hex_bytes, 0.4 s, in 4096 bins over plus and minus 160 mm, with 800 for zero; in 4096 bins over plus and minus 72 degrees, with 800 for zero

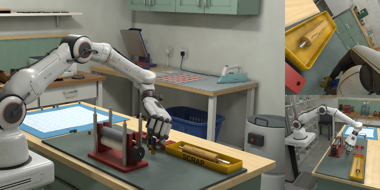R 55 590 1753, -25 94 -24, 67 0 -74, 7, tips 22 46 176, 23 87 177, 9 62 97, -14 57 86, -30 57 78. Base. Camera 660, 0 21 98, 100 -1 0

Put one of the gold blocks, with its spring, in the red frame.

6BC804499800800800FFF8008008008008008008028017CF7F68087D07F380E7D8800800800
